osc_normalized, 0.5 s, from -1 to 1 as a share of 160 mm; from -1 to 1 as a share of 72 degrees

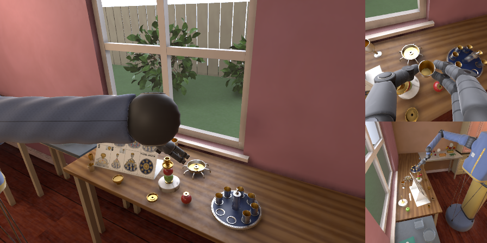R 752 -521 229, 61 -26 -75, -40 -92 0, 29, tips 0 -27 176, 15 25 178, -15 24 178. Base. Camera -63 -1069 898, 75 49 -44, 53 -85 -4

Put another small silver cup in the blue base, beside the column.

[-0.144, -0.693, -0.288, -0.006, -0.016, -0.044, 0.81, 0.000, 0.000, 0.000, 0.000, 0.000, 0.000, 0.000, 0.000, 0.000, 0.000, 0.000, 0.000]
